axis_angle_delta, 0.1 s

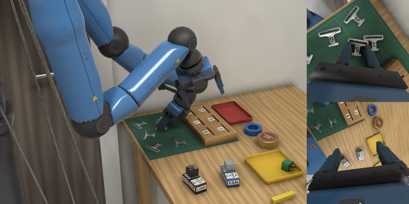R 477 34 253, 36 31 -88, 93 -14 33, 94. L 417 318 18, -44 37 -82, 64 76 0, 35. Camera 74 -1247 895, 17 88 -44, 98 -21 -4

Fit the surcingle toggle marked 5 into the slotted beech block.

right position: 0.0 0.0 0.0
left position: 0.0 0.0 0.0; rotation: -0.79 -0.61 0.02 0.5; gripper: 0.0
